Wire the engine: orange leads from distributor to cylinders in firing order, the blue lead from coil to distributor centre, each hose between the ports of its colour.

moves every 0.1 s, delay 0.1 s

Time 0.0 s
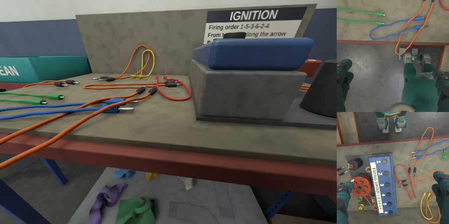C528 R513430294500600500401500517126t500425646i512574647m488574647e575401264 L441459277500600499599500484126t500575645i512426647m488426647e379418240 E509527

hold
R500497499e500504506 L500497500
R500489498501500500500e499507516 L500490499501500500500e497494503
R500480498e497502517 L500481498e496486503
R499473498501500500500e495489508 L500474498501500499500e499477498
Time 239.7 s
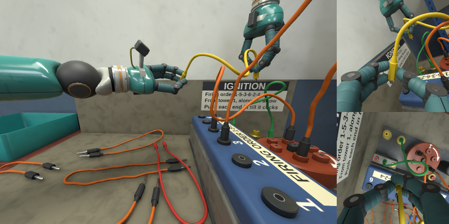C514 R565490339500600500536500407000t500496643i512505645m488514647e603446276 L507499335588497546539559429008t500512645i512488647m488486646e395498265 E496513

R485515499493491512500 L500500500
R481522499492488515500
R485533499493490513500e499519507
R489542499495493509500
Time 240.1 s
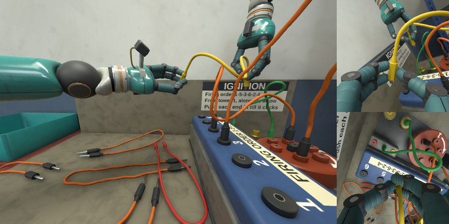C514 R558497339483598488549498413000t500496643i512505645m488514647e602452279 L507499335588497546539559429008t500512645i512488647m488486646e395498265 E496513

R495545499498497505500
R498543500
R501539500
R502535500
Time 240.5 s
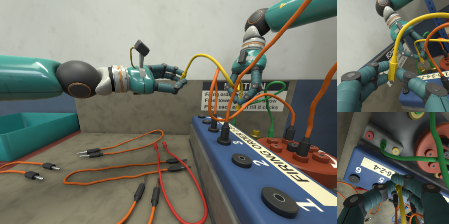C514 R556518338477596485552499415000t500496643i512505645m488515647e604462281 L507499335588497546539559429008t500512645i512488647m488486646e395498265 E496513

R504529501
R505523502
R505518502
R505514502
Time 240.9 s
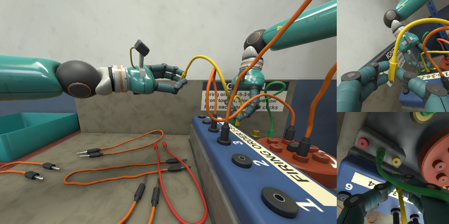C514 R558528339477596485552499415000t500496643i512505645m488515647e604466281 L507499335588497546539559429008t500512645i512488647m488486646e395498265 E496513

R503508501
hold
R500500500
hold
hold
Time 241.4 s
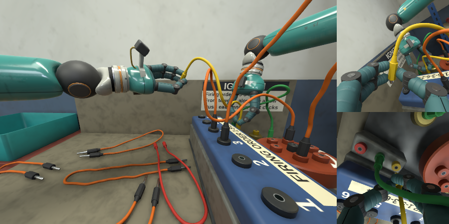C514 R559531339478596485552499415000t500496643i512505645m488515647e605468281 L507499335588497546539559429008t500512645i512488647m488486646e395498265 E496513

R502502501
R503505501 Lt500491497i500511496
R501506503
R499505505
R498500504500500501500
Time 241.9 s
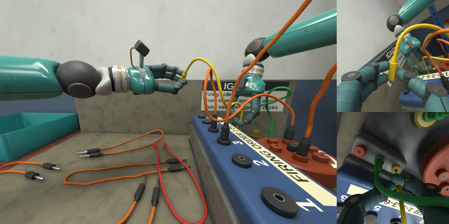C514 R560532340478596485552499415000t500496643i512505645m488515647e604469281 L507499335588497546539559429008t500513646i512489647m488487646e395498265 E496513

R499494502
R501489499
R503488496 Lt500489495i500509496
R502492496
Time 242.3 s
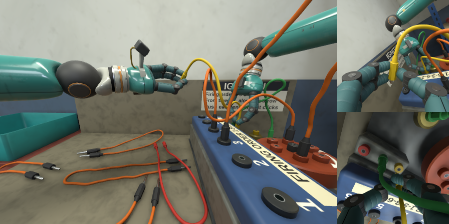C514 R559531341477596485552499415000t500496643i512505645m488515647e604468282 L507499335588497546539559429008t500513646i512489647m488487646e395498265 E496513

hold
hold
hold
R500504501498499497500
